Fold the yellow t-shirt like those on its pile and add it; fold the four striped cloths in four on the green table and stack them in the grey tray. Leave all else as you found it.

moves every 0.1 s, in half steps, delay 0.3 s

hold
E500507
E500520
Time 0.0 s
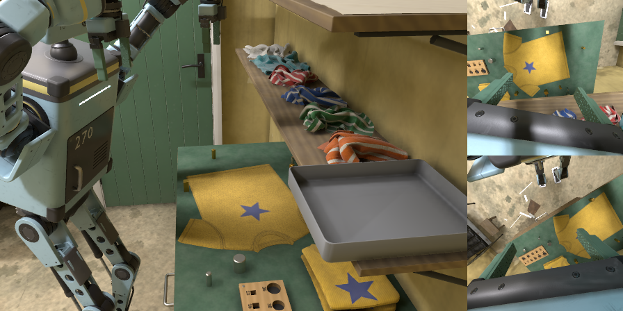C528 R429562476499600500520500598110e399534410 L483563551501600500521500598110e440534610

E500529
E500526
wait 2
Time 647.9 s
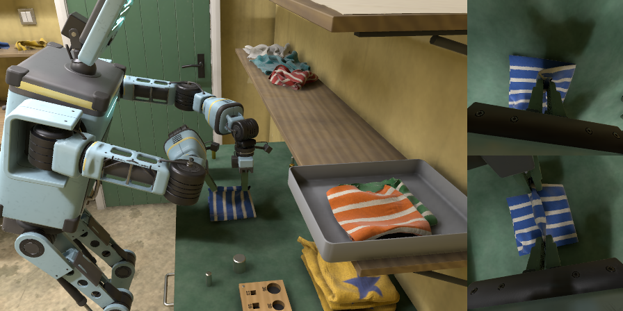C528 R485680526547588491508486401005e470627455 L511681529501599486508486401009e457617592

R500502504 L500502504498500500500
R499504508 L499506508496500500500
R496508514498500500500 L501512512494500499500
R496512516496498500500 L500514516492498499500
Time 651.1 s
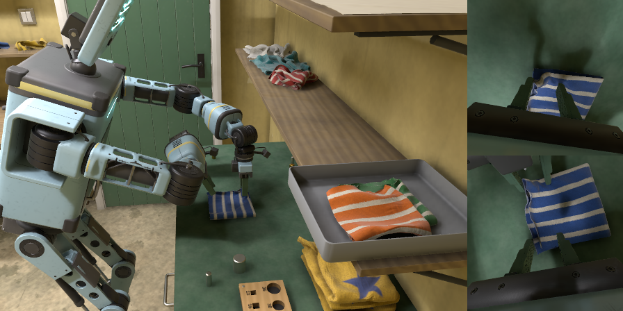C528 R483690539545589498509493401042e467634464 L511692542501599489509489401042e455622599

hold
hold
L500498498
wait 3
R500494502502500500500 L500494502502500500500
R500488504 L500488504506500501500
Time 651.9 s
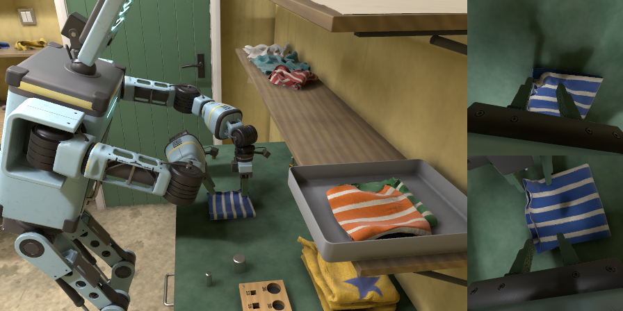C528 R483690539545589498509493401042e467634464 L511692542501599489509489401042e455622599

R499482506504500500500 L500482504508500499500
R499478508508500501500 L497476506510500501500
R499472506508500501500 L495468509510500501500
R500466502506500501500 L494464513510500501497
R503466494504500502500 L494466519508500501500
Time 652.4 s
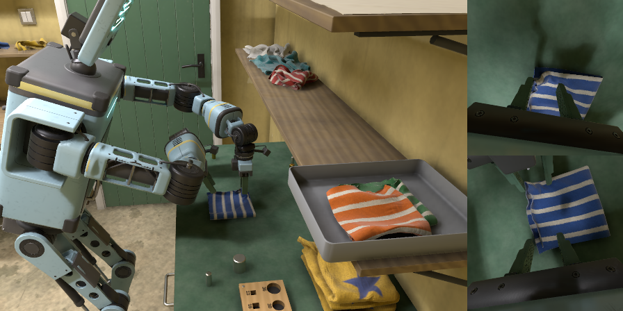C528 R483687540545589499509495401042e467633464 L511689542501600493509493401042e456620599

R503470488502500504500 L490468519
R504474482500500504500 L487470523
R504478478500500504500 L487474527
R504482478500500504500 L489478525
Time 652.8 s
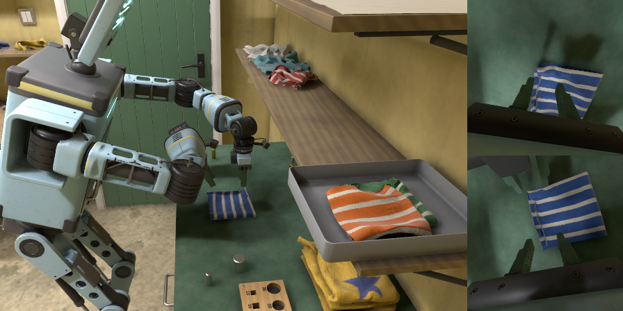C528 R483680540544590504509500400042e468631461 L510682545500600500509500400039e456615600

R502486480 L490484521500500500497
R502490484500500502500 L492490517
R503494488 L495494511
L497496506
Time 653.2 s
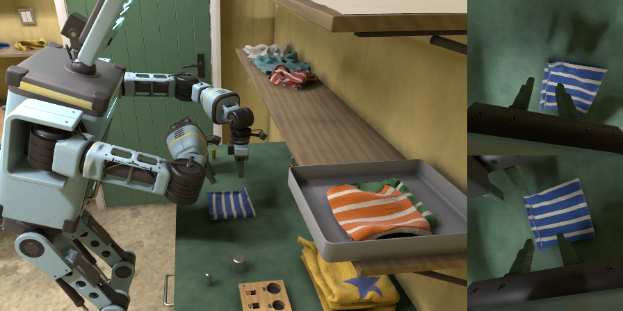C528 R484675536541591504509500400042e469628457 L507676550500600500509500400039e455612607

R500500498
hold
hold
hold
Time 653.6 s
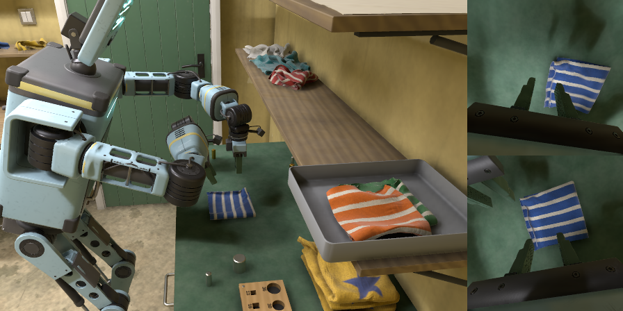C528 R484674533541591504509500400042e469628454 L505675553501600500509500400036e454611610

hold
R505502494500500498500 L497500506500504500500
R510502487502500496500 L493496511498506498500
R513504477503500494500 L488492519499508494500
R517508470503498490503e498496462 L483490524499510492500
R522512464506498487500 L478486534499514490500
